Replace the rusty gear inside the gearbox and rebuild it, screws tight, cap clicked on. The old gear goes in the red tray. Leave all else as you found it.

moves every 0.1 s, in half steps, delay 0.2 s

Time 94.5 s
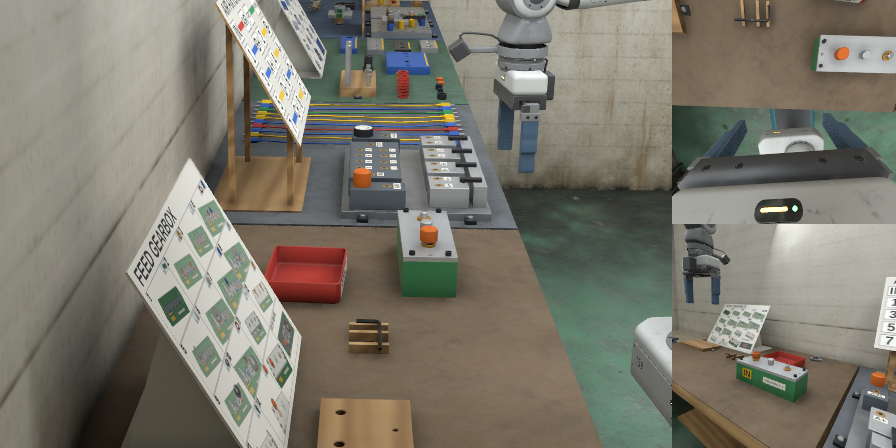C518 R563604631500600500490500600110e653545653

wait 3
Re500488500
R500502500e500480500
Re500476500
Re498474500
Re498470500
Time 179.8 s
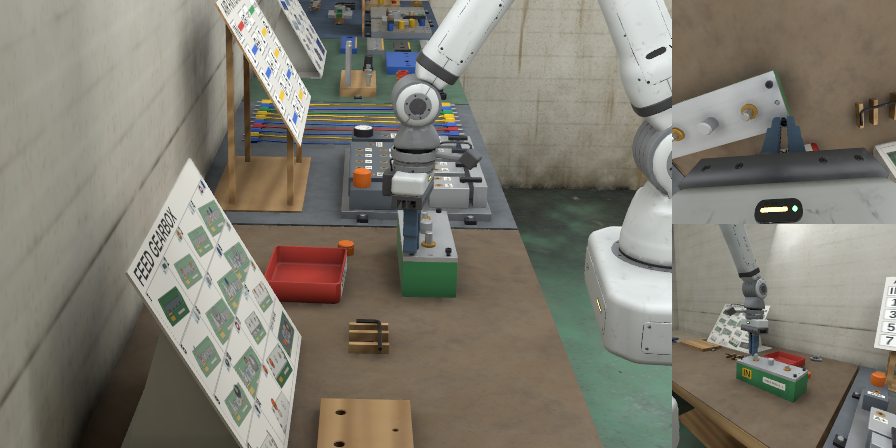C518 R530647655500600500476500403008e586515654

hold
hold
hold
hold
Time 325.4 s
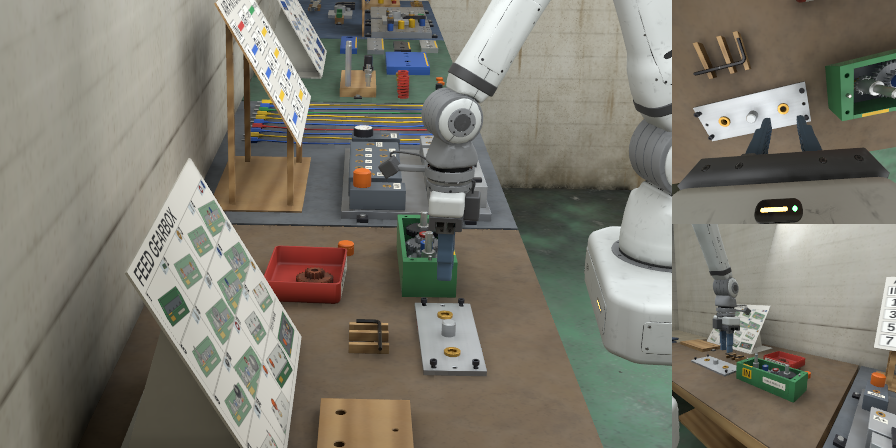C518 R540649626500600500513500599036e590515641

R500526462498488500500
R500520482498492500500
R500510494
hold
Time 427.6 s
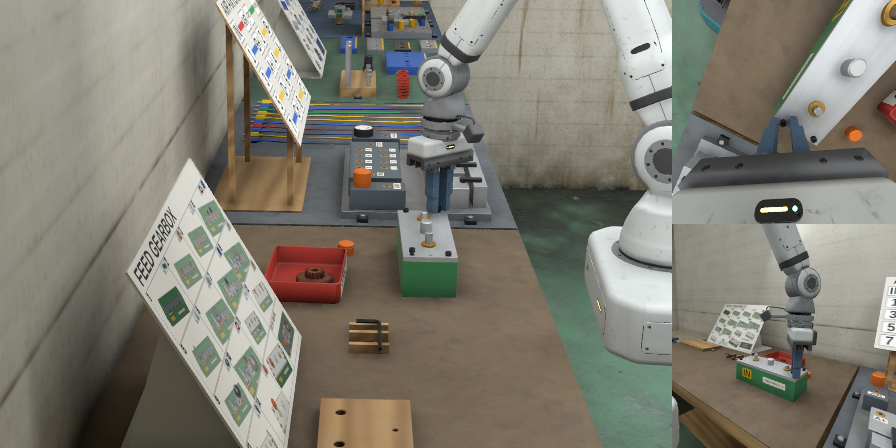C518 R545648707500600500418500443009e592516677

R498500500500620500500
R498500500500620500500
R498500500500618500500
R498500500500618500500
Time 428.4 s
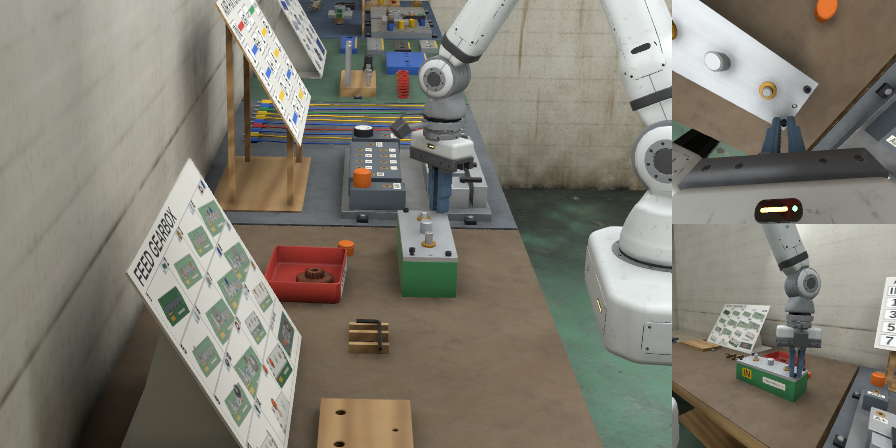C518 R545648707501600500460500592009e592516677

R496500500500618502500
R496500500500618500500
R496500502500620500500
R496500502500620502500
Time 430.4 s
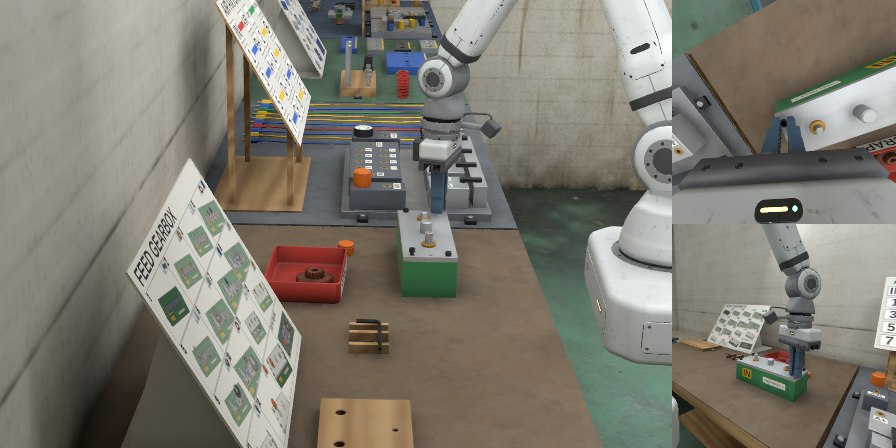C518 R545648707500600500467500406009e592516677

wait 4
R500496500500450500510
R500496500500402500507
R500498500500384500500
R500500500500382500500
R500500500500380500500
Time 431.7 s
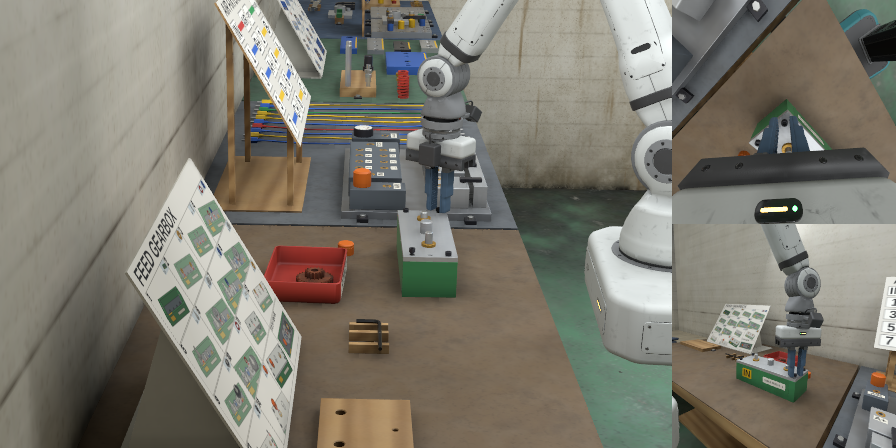C518 R545648707500600500591500458016e592516677

R500500500500382500500
R500500500500380500500
R500500500500380500500
R500500500500382498500
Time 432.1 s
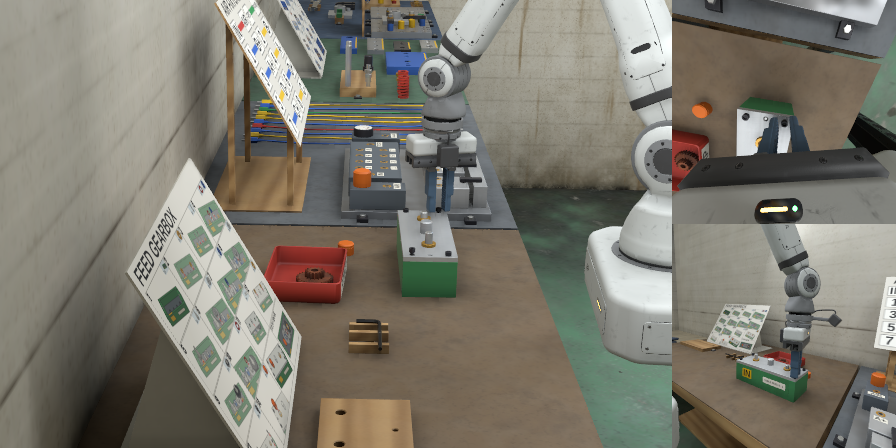C518 R545648707500600500589500545016e592516677

R500500500500382498500
R500500500500382500500
R500498500500382500500
R500498500500382500500
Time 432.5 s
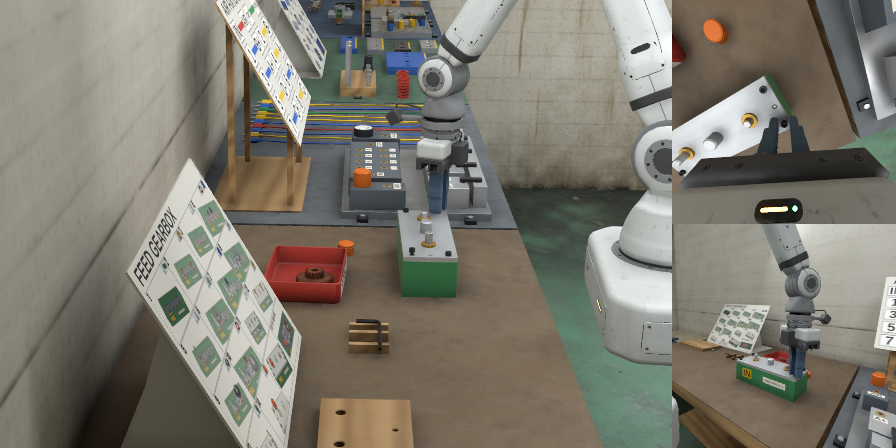C518 R545648707500600500521500598016e592516677

R500500500500380500500
R500500500500380500500
R500500500500382500500
R500500500500382500500
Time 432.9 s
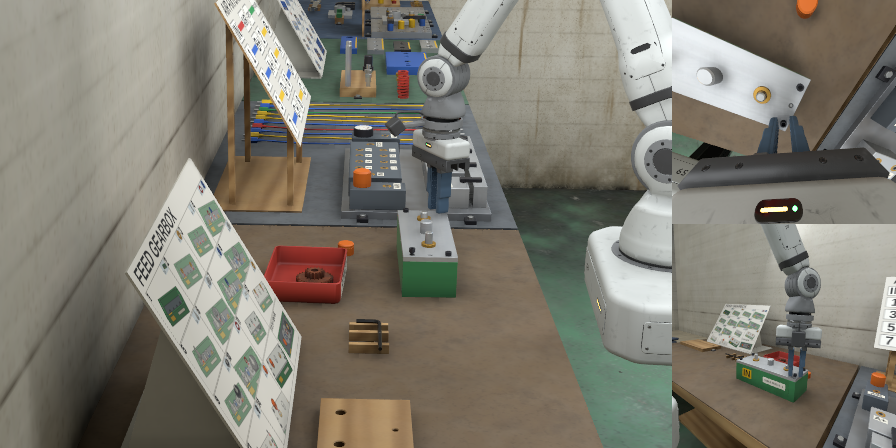C518 R545648707500600500436500577016e592516677

R500500500500382500500
R500500500500382500500
R500500500500380500500
R500500500500380500500
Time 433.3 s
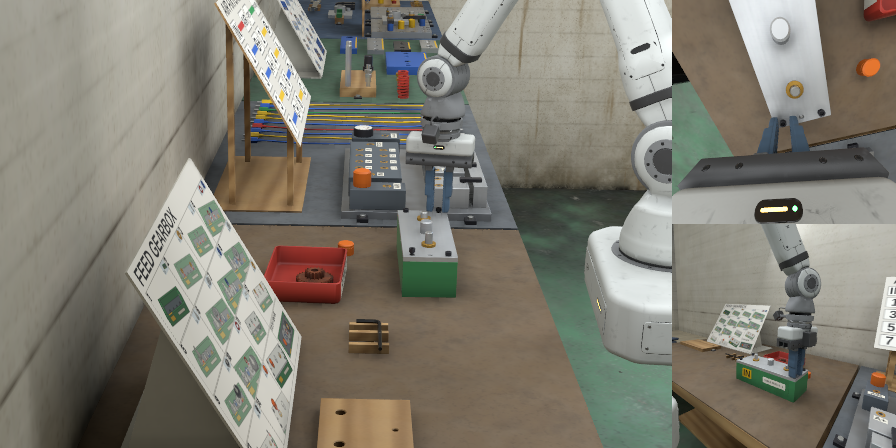C518 R545648707500600500400500499016e592516677

R500498500500398500484
R502498500500482502500
R502500500500570502500
R500500500500610500500
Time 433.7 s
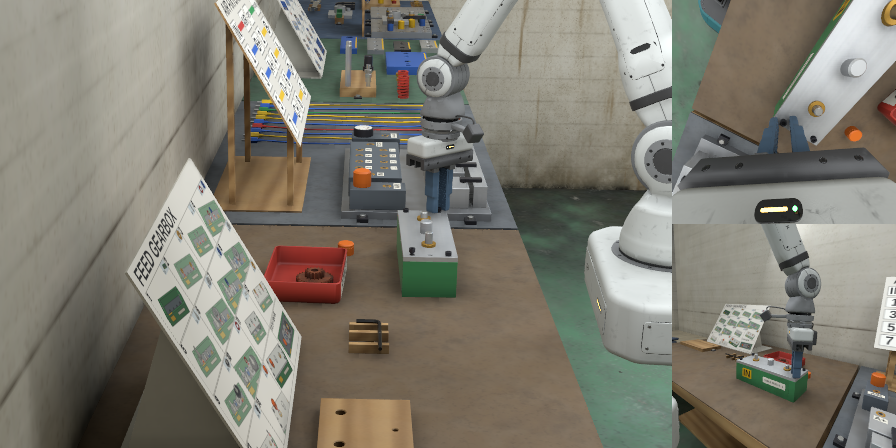C518 R545648707500600500417500444016e592516677

R498500500500618498500
R498500500500620500500
R498500500500620500500
R498500500500618500500
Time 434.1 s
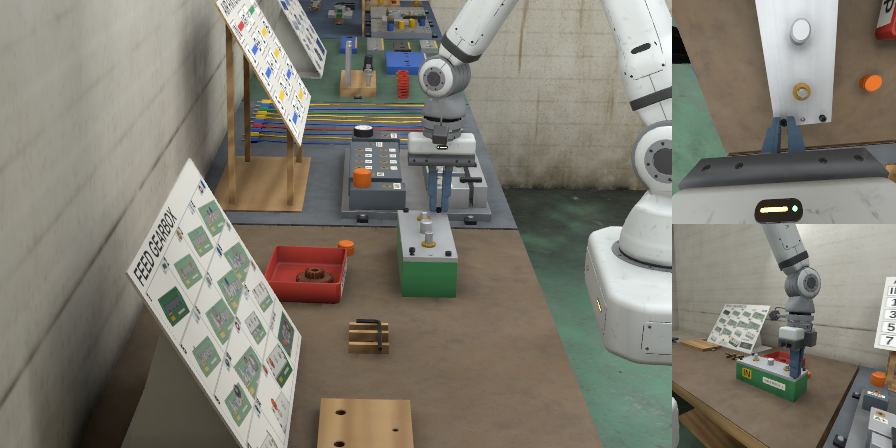C518 R545648707500600500403500526009e592516677

R498500500500618500500
R498500500500618500500
R498500500500618500500
R498500500500618502500
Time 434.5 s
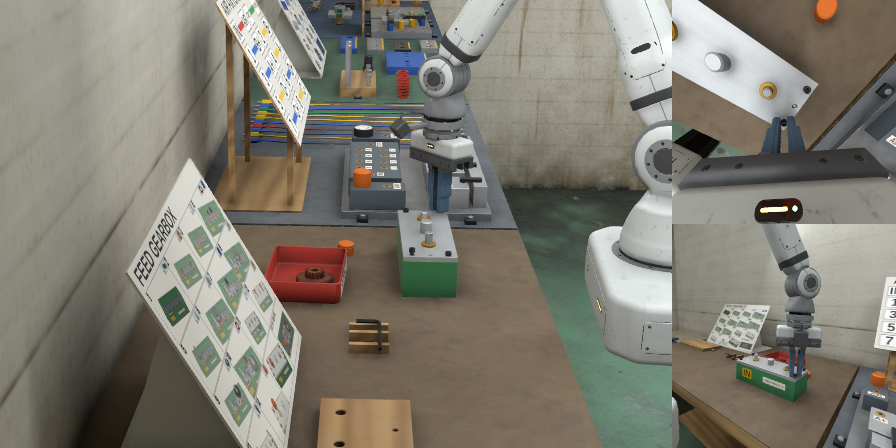C518 R545648707500600500460500592009e592516677

R498500500500620502500
R498500500500620500500
R498500500500618500500
R498500500500618500500
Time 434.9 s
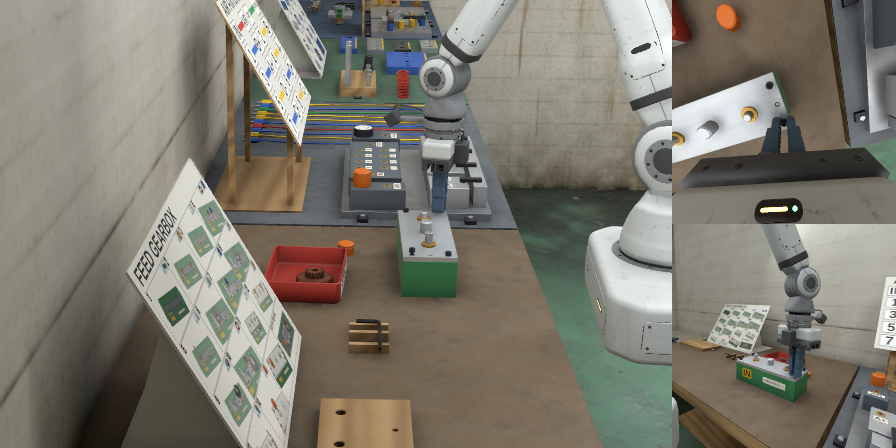C518 R545648707500600500547500588009e592516677

R498500500500618500500
R498500500500618500500
R498500500500620500500
R498500502500620500500
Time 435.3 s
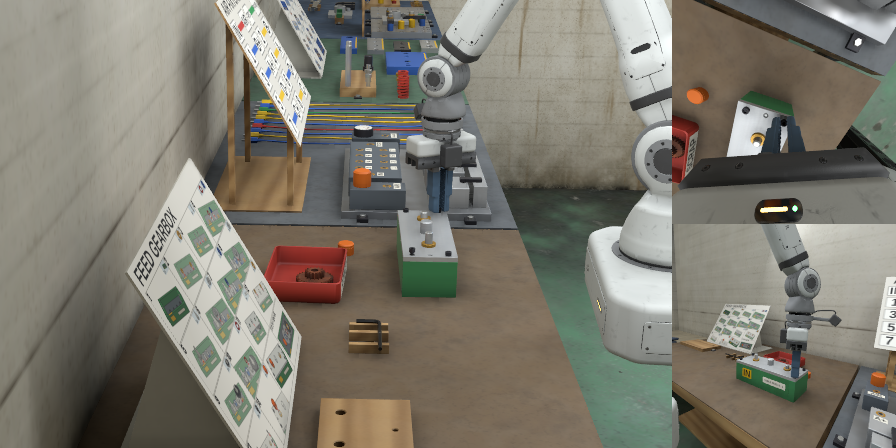C518 R545648707501600500598499519009e592516677

R498500502500618500500
R498500500502618500500
R498500500502620500500
R498500500500618502500
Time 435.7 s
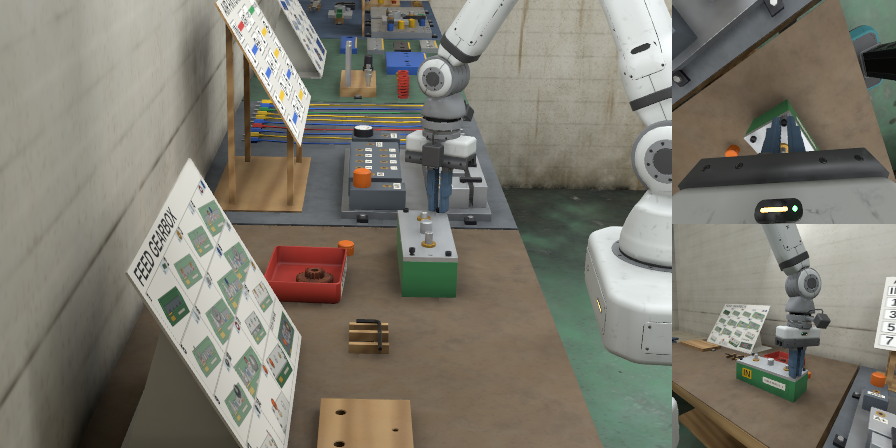C518 R545648707501600500576499435009e592516677

R500500500500618502500
R500500500500620500500
R500500500500610500500
R500500500500568500500
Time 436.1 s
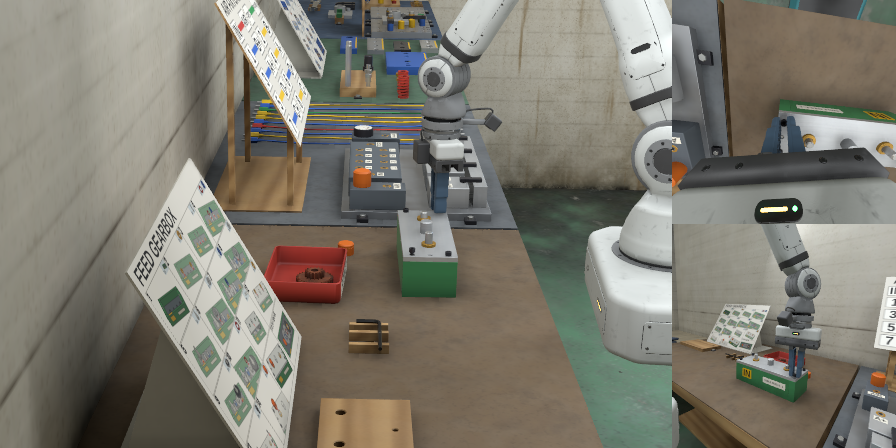C518 R545648707500600500496500400009e592516677

R500500500500524500500
hold
hold
hold
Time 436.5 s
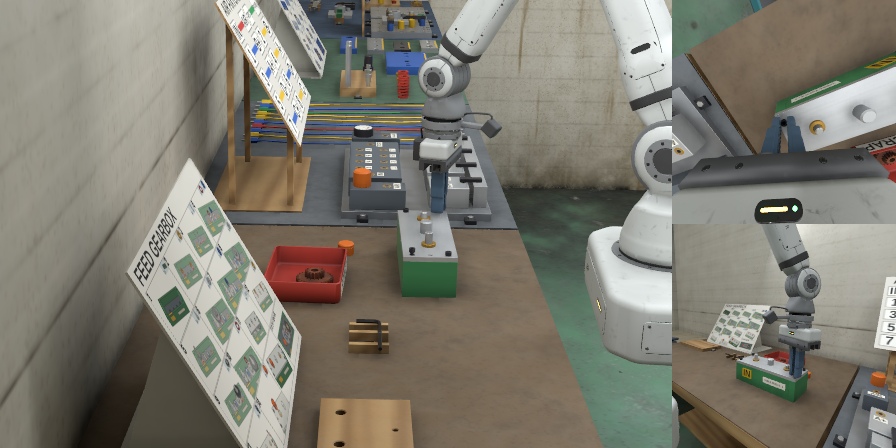C518 R545648707500600500467500406009e592516677

hold
R500502500
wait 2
R500502500500452500510
R500502500500402500507
R500502500500382500500
R500502500500380500500
R500500500500380500500
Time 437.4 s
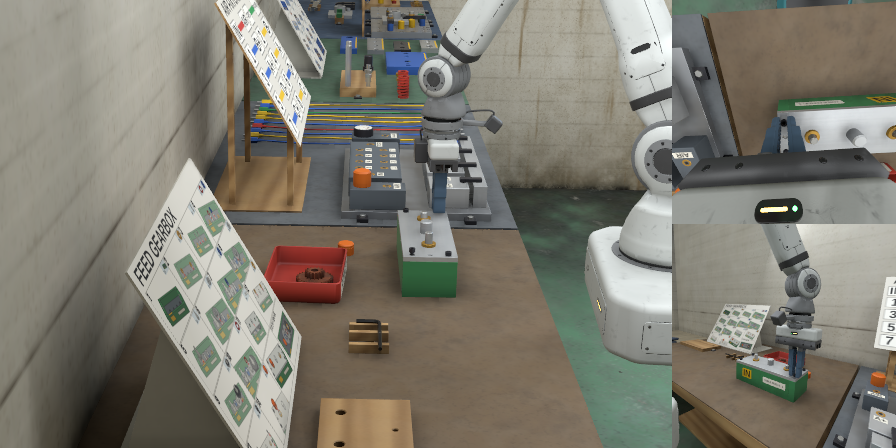C518 R545649707500600500524500403018e592516677

R500500500500380500500
R500500500500382500500
R500500500500382500500
R500498500500380500500
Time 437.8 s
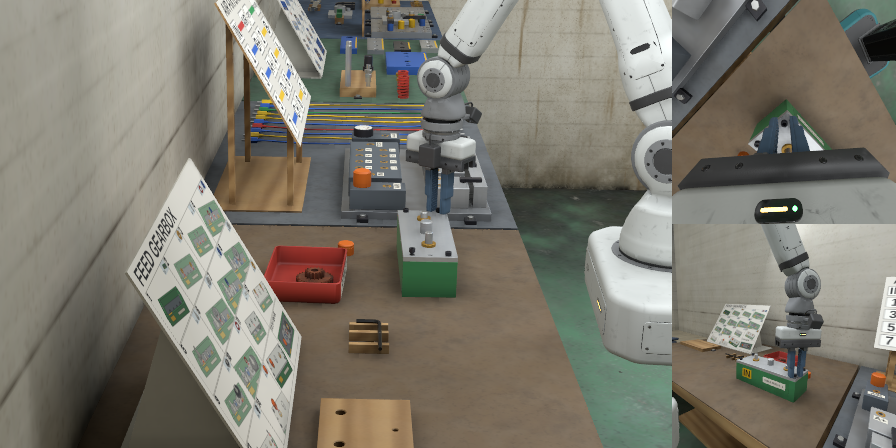C518 R545649707500600500591500458016e592516677

R500498500500380500500
R500500500500382500500
R500500500500382500500
R500500500500382500500
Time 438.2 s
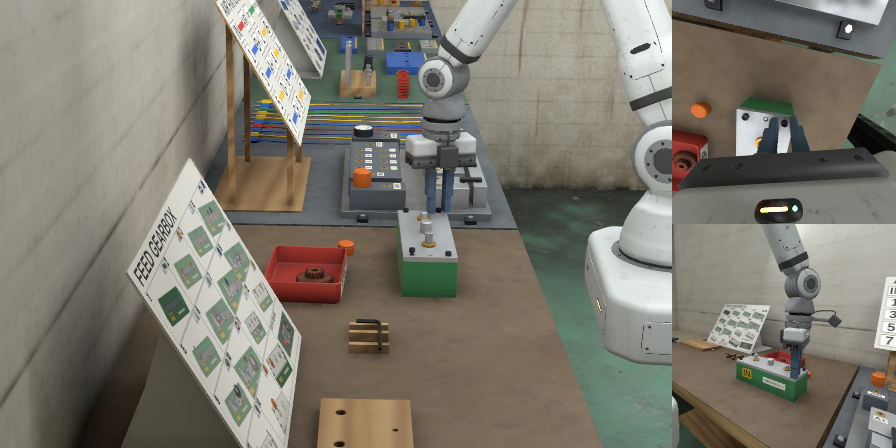C518 R545649707500600500589500545016e592516677

R500500500500382500500
R500500500500382500500
R500500500500382500500
R500500500500380500500
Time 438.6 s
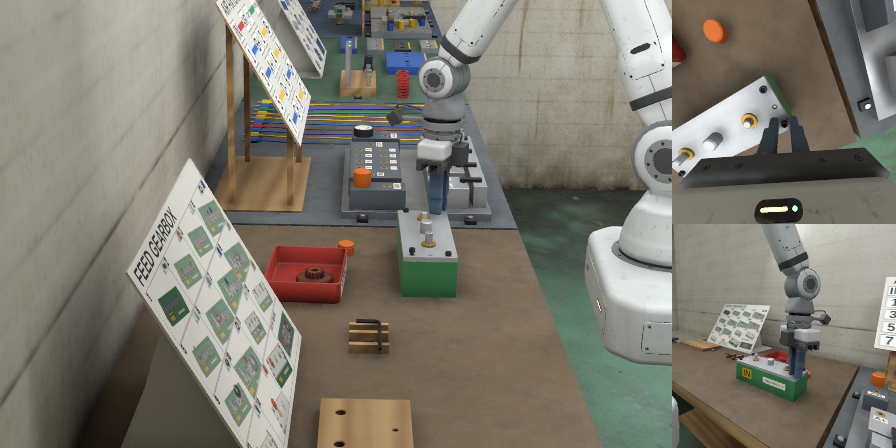C518 R545649707500600500521500598016e592516677

R500500500500380500500
R500500500500382500500
R500498500502382500500
R500498500502382500500
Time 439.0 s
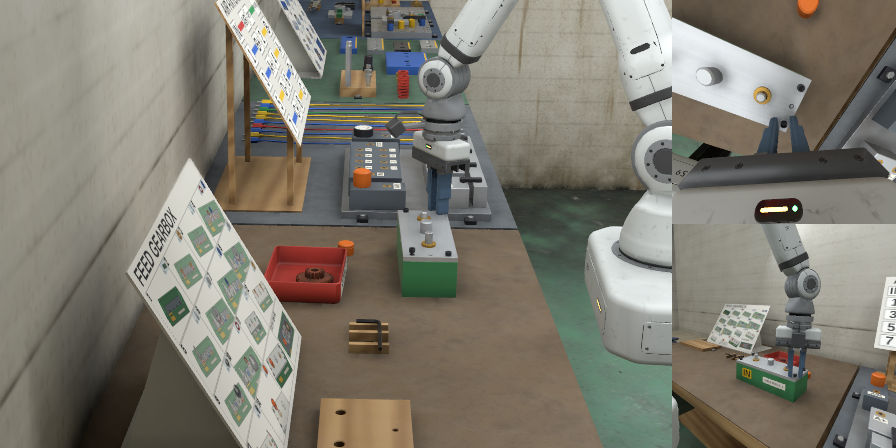C518 R545649707500600500436500577016e592516677

R500500500500382500500
R500500502500380500500
R500500502500380500500
R500500500500382500500
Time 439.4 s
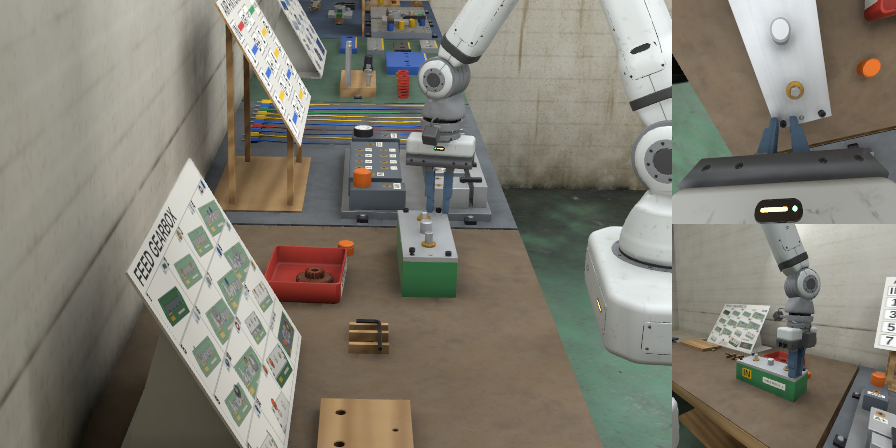C518 R545649707500600500400500498016e592516677

R500500498500398500484
R500500500500480500500
R502498500500570500500
R500498498500612500500
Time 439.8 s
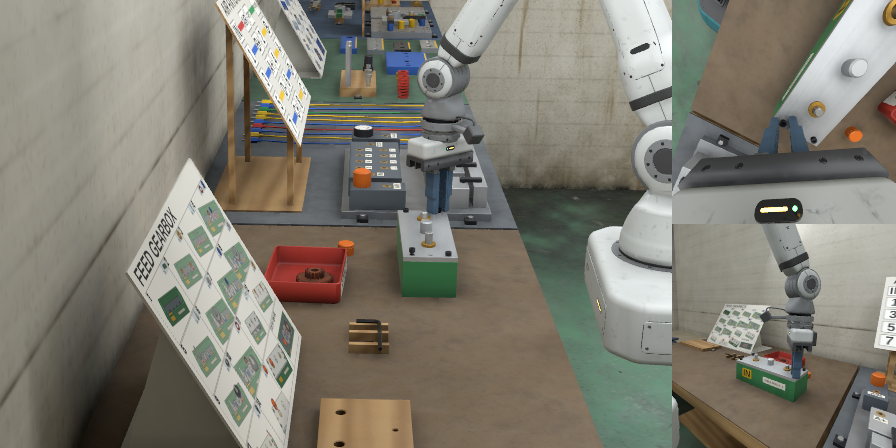C518 R545649707500600500418500443009e592516677

R498500498500620500500
R498500498500622500500
R498500498500622500500
R498500498500620500500
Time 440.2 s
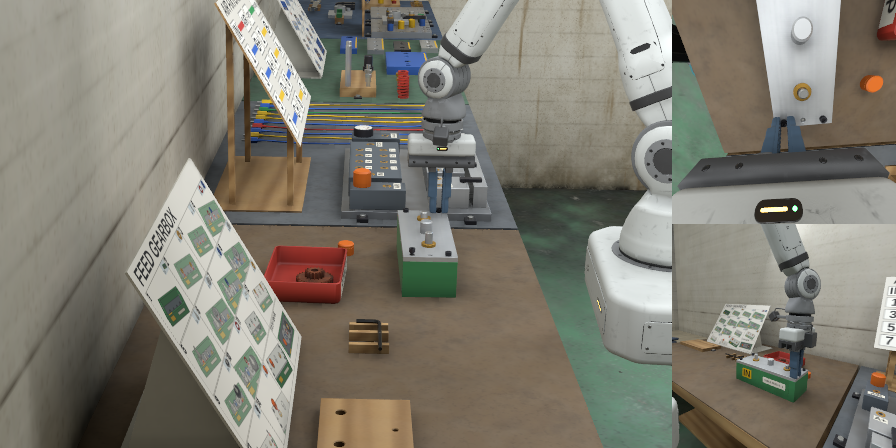C518 R545649707500600500403500525009e592516677

R498498498500620502500
R498498500500622502500
R496500500500622500500
R496500500500620500500
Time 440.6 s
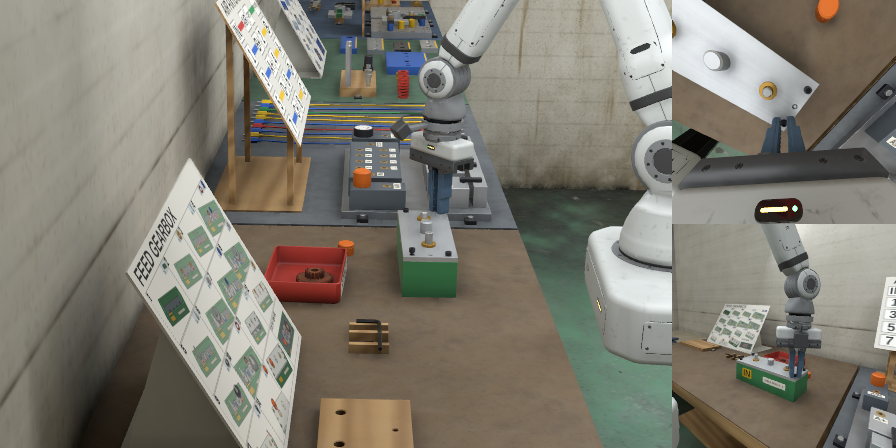C518 R545649707500600500459500591009e592516677

R496500500500620502500
R496500500500620502500
R496498500500620502500
R496498502500622502500
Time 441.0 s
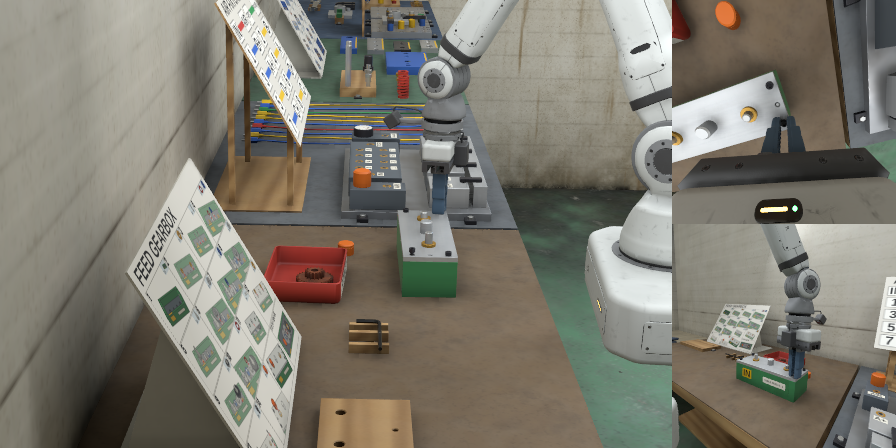C518 R545649707501600500546500589009e592516677

R498500502500622502500
R498500502500620500500
R498500502500620500500
R498500502502622500500
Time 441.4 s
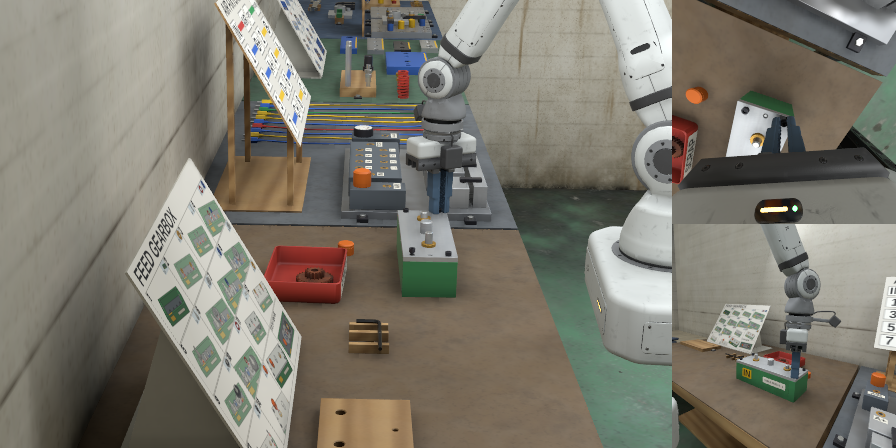C518 R545649707500600500598500520009e592516677

R498498502502622500500
R498498502500620500500
R500498502500620502500
R500500502502620502500
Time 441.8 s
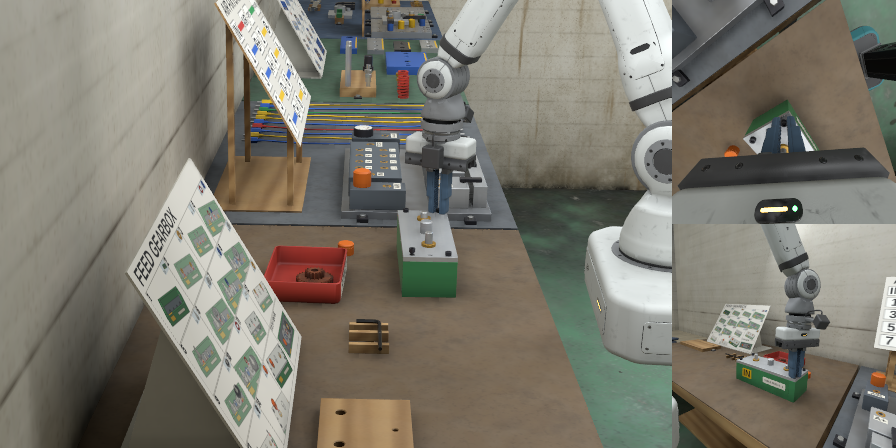C518 R545649707501600500576499435009e592516677

R500500502502618500500
R500500500500618500500
R500500500500610500500
R500500500500570500500
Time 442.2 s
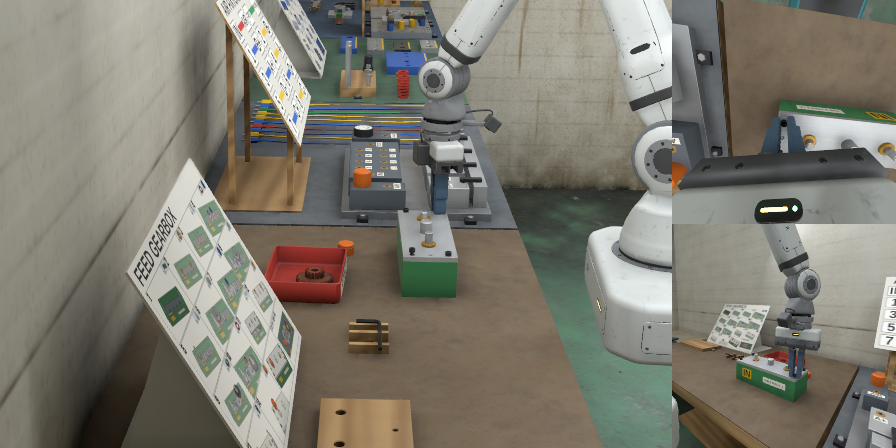C518 R545649707500600500497500400009e592516677

hold
hold
R500498500500500500500
R500498500500492500510
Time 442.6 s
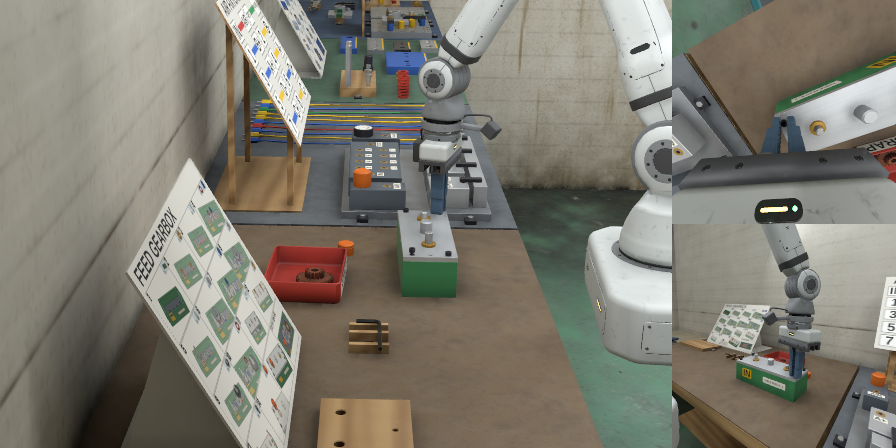C518 R545649707500600500466500406009e592516677

R500498500500450500507
R500498500500406500500
R500500500500386500500
R500500500500382500500
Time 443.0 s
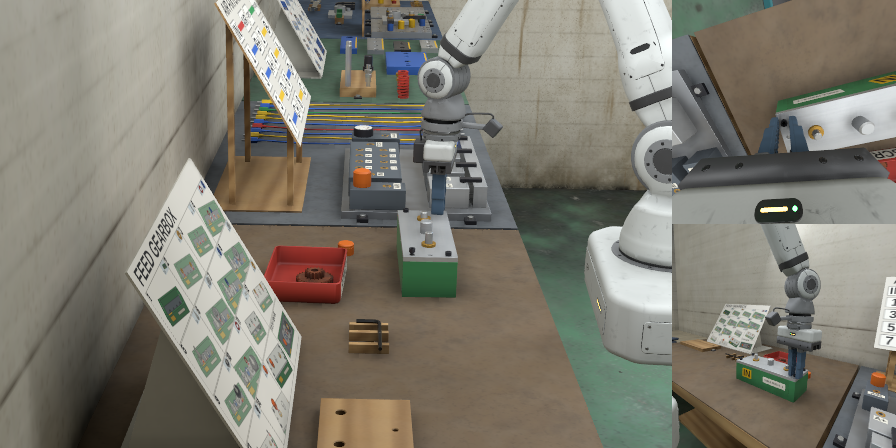C518 R545649707500600500502500400016e592516677

R500500500500380500500
R500500500500380500500
R500500500500382500500
R500500500500382500500
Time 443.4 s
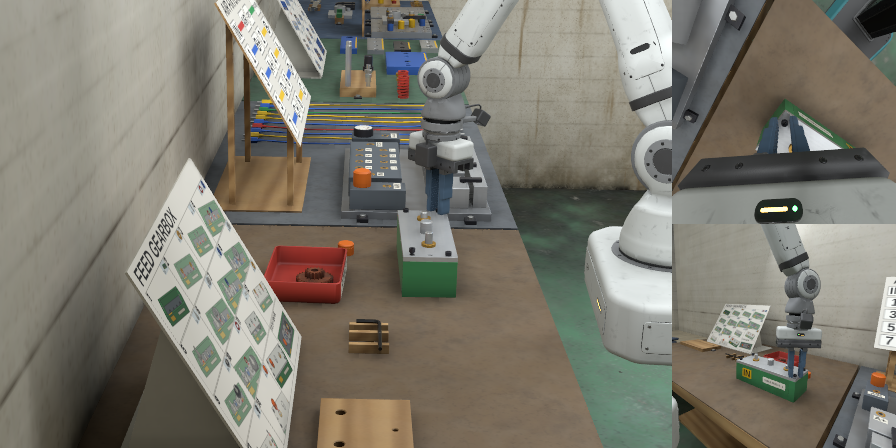C518 R545649707500600500580500440016e592516677

R500500500500382500500
R500500500500382500500
R500500500500382500500
R500498500500380500500
